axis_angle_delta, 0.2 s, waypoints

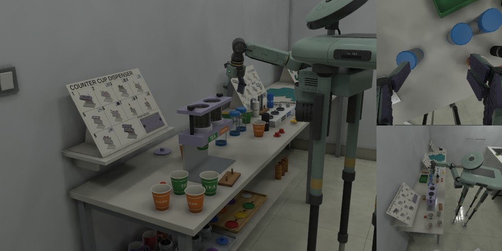R 712 -81 259, 20 -4 -98, -16 -99 0, 90. Base. Camera -552 1386 682, 71 -64 -29, -68 -73 -4

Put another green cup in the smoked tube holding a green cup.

position: 2.2 -4.7 -2.0; rotation: -0.03 -0.72 0.69 2.2
base: 0.0 0.0 0.0
